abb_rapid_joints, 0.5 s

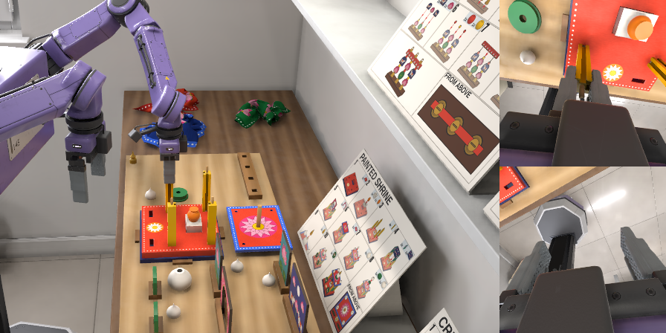R joints 151 67 56 119 -17 -124 91, 390 -277 341, 0 0 -100, 0 -100 0, 94. L joints 129 21 45 106 -38 -68 94, 466 88 153, 0 0 -100, 26 -96 0, 19. Torso joints 769. Base. Camera 798 -1315 1012, -7 87 -50, 99 12 6
T_ROB_R: MoveAbsJ [151.0,66.6,55.7,118.9,-16.6,-124.3,91.2], vmax, fine, tool0;
T_ROB_R: g_MoveTo 94.0;
T_ROB_L: MoveAbsJ [129.4,20.7,45.3,105.6,-38.0,-68.3,94.4], vmax, fine, tool0;
T_ROB_L: g_MoveTo 19.0;
Set_torso [768.9];
Set_base [0.0,0.0,0.0];

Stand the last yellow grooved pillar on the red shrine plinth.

T_ROB_L: MoveAbsJ [129.3,20.7,45.3,105.5,-38.0,-68.2,94.2], vmax, fine, tool0;
T_ROB_L: g_MoveTo 32.0;
